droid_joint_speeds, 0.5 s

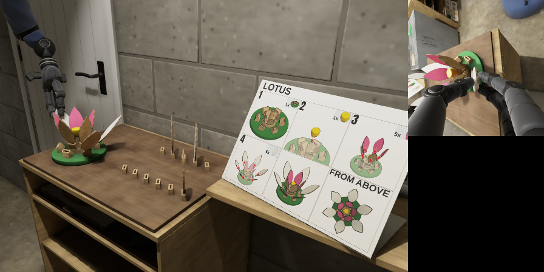R joints -38 134 -8 102 -73 31 82, 436 -757 131, -59 -18 -79, 69 39 -61, 5, tips 0 -15 176, 15 13 178, -15 13 178. Torso joints 660. Base. Camera -790 -1012 511, 90 -21 -38, -22 -98 1

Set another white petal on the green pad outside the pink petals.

[-0.01, 0.04, 0.02, -0.02, -0.03, 0.05, -0.03, 0.91, 0.000, -0.003, 0.000, 0.000, 0.005, 0.000, 0.000, 0.008, 0.000, 0.000, 0.000, 0.000, 0.000]
